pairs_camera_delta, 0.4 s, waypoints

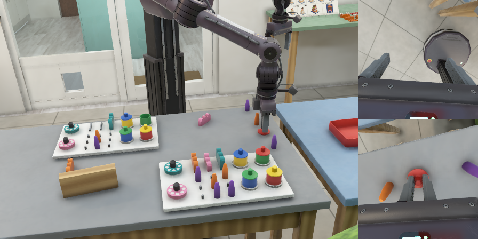R 305 28 1312, 5 88 47, -3 48 -88, 16. L 431 -308 1608, 5 88 47, -82 30 -48, 110. Base. Camera 686, -5 -88 -47

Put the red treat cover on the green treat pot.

R: position x=-1 y=+0 z=-1 grip=-15 | L: position x=+0 y=+0 z=+0 rotation rx=+0.0 ry=+0.0 rz=-0.1 | base forward=+0 left=+0 turn_left=+0.0
